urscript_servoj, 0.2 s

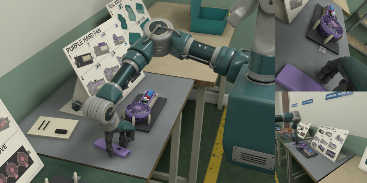R joints 102 7 -117 93 -78 102 0, 461 -9 17, 0 1 -100, -17 -98 0, 53, tips 15 13 125, 24 81 126, 6 81 126, -10 40 66, -22 39 60. Torso joints 585. Base. Camera -3 941 783, 34 -82 -47, -92 -39 1
servoj([1.7789, 0.1174, -2.0368, 1.6165, -1.3574, 1.7715, 0.0066])
rq_move(115)
set_thumb([0.015, 0.013, 0.125])
set_index([0.024, 0.081, 0.126])
set_middle([0.006, 0.081, 0.126])
set_ring([-0.010, 0.040, 0.066])
set_little([-0.022, 0.039, 0.060])
set_torso([0.585])
set_base([0.000, 0.000, 0.0000])

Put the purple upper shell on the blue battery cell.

servoj([1.7758, 0.1208, -2.0383, 1.6206, -1.3648, 1.7618, 0.0104])
